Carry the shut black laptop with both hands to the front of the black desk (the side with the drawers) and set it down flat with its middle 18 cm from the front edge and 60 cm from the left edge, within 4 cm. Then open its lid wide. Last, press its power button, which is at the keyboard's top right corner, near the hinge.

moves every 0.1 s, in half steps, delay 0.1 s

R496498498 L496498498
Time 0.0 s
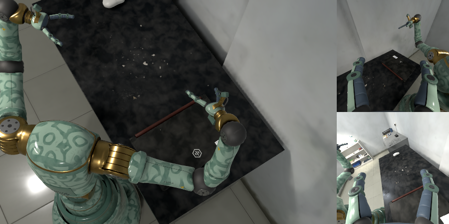C566 R543729367461531587590533529083t500451596i500549597e548774310 L440720410596519479478503403083t500550596i500451597e384772405

Lt500502499i500498499
Lt500509496i500491496
Lt500517490i500483490
Lt500519485i500480485
Lt500514487i500485487
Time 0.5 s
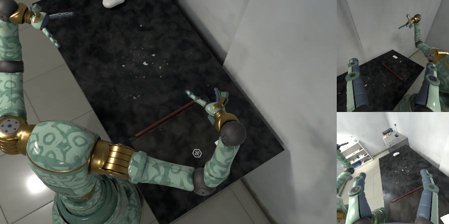C566 R542729367461531587590533529083t500451596i500549597e548774310 L440720410596519479478503403083t500565587i500436588e384772405

Lt500508492
hold
hold
hold
Rt500498499i500502499
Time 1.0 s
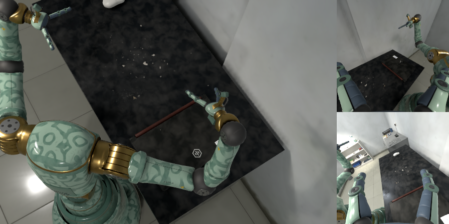C566 R542729367461531587590533529083t500450596i500549597e548774310 L440720410596519479478503403083t500573579i500427580e384772405

Rt500491495i500509495
Rt500483489i500517489
Rt500481485i500521485
Rt500485488i500516487
hold
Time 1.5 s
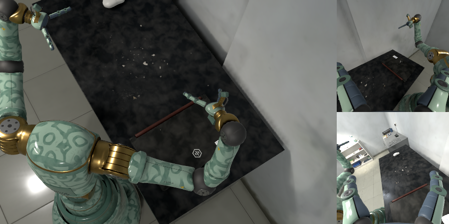C566 R542729367461531587590533529083t500435586i500564588e548774310 L440720410596519479478503403083t500573579i500427580e384772405

hold
hold
R500502496 L503502499496500498500
R511526489498496495500 L522512509478498500500
R522550483496492490500 L543524522460496498500
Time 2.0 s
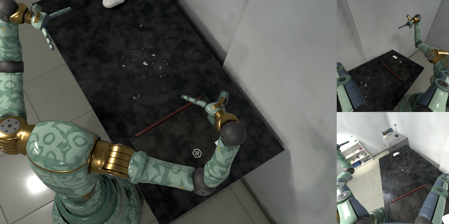C566 R543729366461531587590533529083t500427579i500570582e548776310 L441721410596518478478500402083t500573579i500427580e385773405

R530562480495492487500 L556528528449496498500
R528564479494492489500 L557530528447496497500
R526564479494492489500 L558536527447496497500
R525564478495492487500e486532481 L561544526447496497500
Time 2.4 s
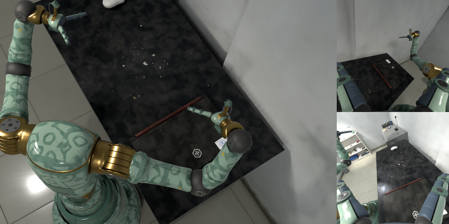C566 R549743362458538583590526533083t500427579i500570582e545785311 L453727416597508476481464409083t500573579i500427580e391780405

R522566479494492489500e483526467 L564550523447496497500
R520566478496492490500e481522462 L568554520446496499500
R518566477496492490500e481520462 L568560518448496500500
R518566477494492489500e480518461 L567564515449496498500
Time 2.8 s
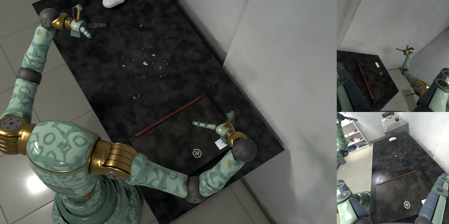C566 R555758358457544579590520538083t500427579i500571582e541790303 L468739421597498478482431429083t500573579i500427580e398789402

R516566478494492489500e480510459 L568570509447496497500
R513568479496494490500e478508458 L568576503447494497500
R511568479496494490500e478506458 L566580497449494498500
R509568478496492490500e480500459 L565580495449496498500
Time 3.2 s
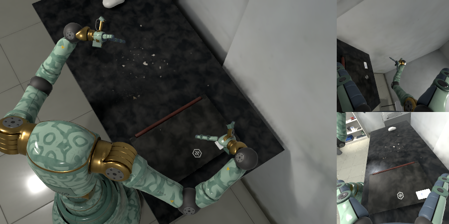C566 R559773353457551574590515542083t500427579i500571582e537792294 L483754424598488484483410461083t500573579i500427580e406800396

R509568478496492490500e480496459 L561580489446496499500
R507568477496494490500e481500468 L555580482446496499500
R505568478496494490500 L551582478449496498500
R503568477496492490500 L547584476449496498500
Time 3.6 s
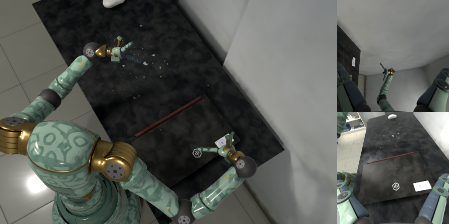C566 R561789349457557570588509546083t500427579i500571582e532793287 L497772421598483493483402499083t500573579i500427580e412810387

R501570477494492489500 L544580473447496497500
R500570478494492489500 L540578471447496497500
R499568478496492490500 L533574468449496498500
R497568477496492490500 L529572467448496500500
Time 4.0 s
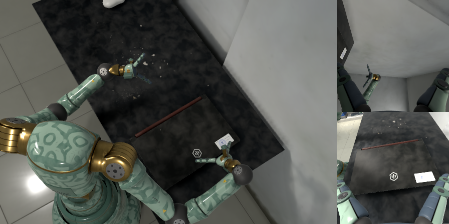C566 R562804344457563565586504552083t500427579i500571582e528797285 L507790416598480503480409536083t500573579i500427580e417818376

R497568477494492489500 L527570466448496500500e521524446
R496564479494494489500 L524566469451496499500
R497540486 L513540479468498498500
hold
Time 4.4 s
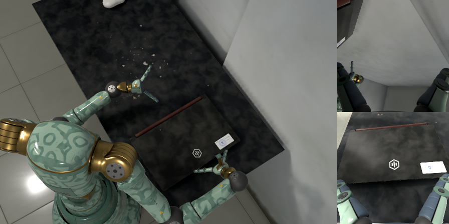C566 R561819339459568561583500556083t500427579i500572581e524800283 L512805409598483513478428566083t500573579i500427580e420822366

L498500499
hold
hold
hold
R496498498
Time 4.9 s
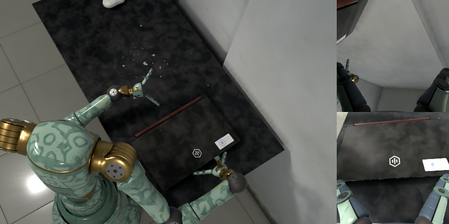C566 R561819339459568561583500556083t500427579i500572581e524800283 L513805409598482513478429567083t500573579i500427580e420822366

L496496498
L494494498
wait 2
L498498499
hold
R498502499 L498504499e497502507
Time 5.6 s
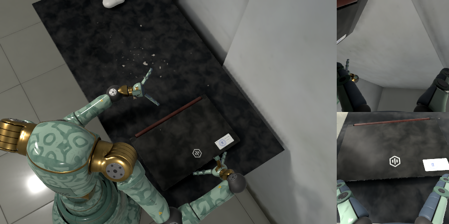C566 R561819339459568561583500556083t500427579i500572581e524800283 L512805409598482513478429567083t500573579i500427580e420822366

R498516499e505510498 L498518499e488514519
R498534499e505522498 L496534498e483530525
R498542499e503534499 L496544498e484538523
R498540499e501538503 L499542497e488538523
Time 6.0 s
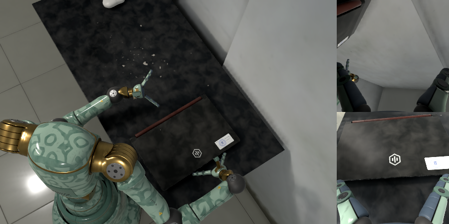C566 R561825339459568561583500556083t500427579i500572581e524805282 L512811409598482513478429567083t500573579i500427580e417827370

R498532499e502536501 L499530497e487534527
R496516498e502520501 L498514499e487518525
hold
R499498497
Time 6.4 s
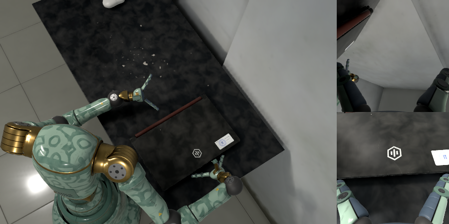C566 R561830340459568561583500556083t500427579i500572581e524810282 L512816409598482513478429567083t500573579i500427580e414832375

R499500497 L497498497
hold
hold
E512493
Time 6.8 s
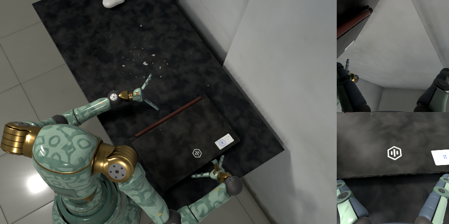C566 R561831339459568561583500556083t500427579i500572581e524810282 L512816409598482513478429567083t500573579i500427580e414832375

E539479
E572461
E599446
E610440
